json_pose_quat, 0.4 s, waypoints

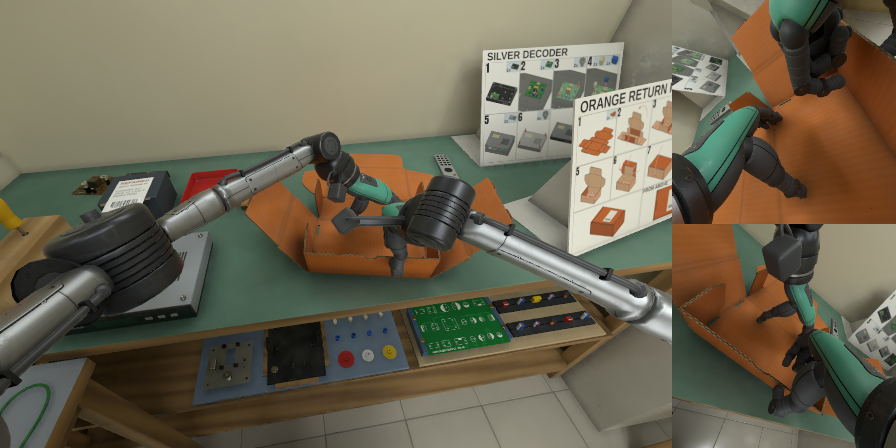R 504 -39 62, 4 0 -100, 99 14 4, 22, tips 17 14 108, 18 58 108, 6 43 74, -10 40 66, -21 39 60. L 620 -9 13, 1 -2 -100, -24 97 -3, 96, tips 15 15 122, 21 -109 123, 4 -111 124, -13 -110 120, -28 -107 100. Base. Head 7 34. Camera 151 11 455, 72 10 -68, 12 -99 -2
{"right": {"position": [0.504, -0.039, 0.062], "rotation": [0.015, 0.655, 0.756, 0.015], "gripper": 0.022, "thumb": [0.017, 0.014, 0.108], "index": [0.018, 0.058, 0.108], "middle": [0.006, 0.043, 0.074], "ring": [-0.010, 0.040, 0.066], "little": [-0.021, 0.039, 0.060]}, "left": {"position": [0.620, -0.009, 0.013], "rotation": [0.003, -0.122, 0.992, -0.013], "gripper": 0.096, "thumb": [0.015, 0.015, 0.122], "index": [0.021, -0.109, 0.123], "middle": [0.004, -0.111, 0.124], "ring": [-0.013, -0.110, 0.120], "little": [-0.028, -0.107, 0.100]}, "base": [0.000, 0.000, 0.000], "head": [0.120, 0.601]}

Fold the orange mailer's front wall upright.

{"right": {"position": [0.504, -0.041, 0.060], "rotation": [0.006, 0.670, 0.742, 0.004], "gripper": 0.017, "thumb": [0.016, 0.017, 0.108], "index": [0.019, 0.053, 0.106], "middle": [0.006, 0.043, 0.073], "ring": [-0.010, 0.040, 0.065], "little": [-0.021, 0.039, 0.059]}, "left": {"position": [0.619, -0.007, 0.001], "rotation": [-0.004, -0.122, 0.993, -0.005], "thumb": [0.016, 0.015, 0.121], "index": [0.021, -0.110, 0.122], "middle": [0.004, -0.110, 0.125]}, "head": [0.118, 0.601]}
